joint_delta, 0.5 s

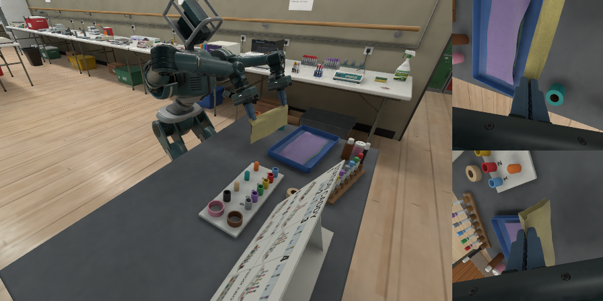R joints 120 25 -109 111 -97 72 -3, 483 -55 923, 50 1 -87, -87 0 -50, 2. L joints 99 49 -85 113 79 -89 -26, 489 192 925, 40 1 -92, -92 0 -40, 2. Torso joints 256. Base. Camera 995 -794 1333, -56 62 -55, 74 67 1

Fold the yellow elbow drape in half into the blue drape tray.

R467415501353490481451501 L479527500435432568416502 B500500500
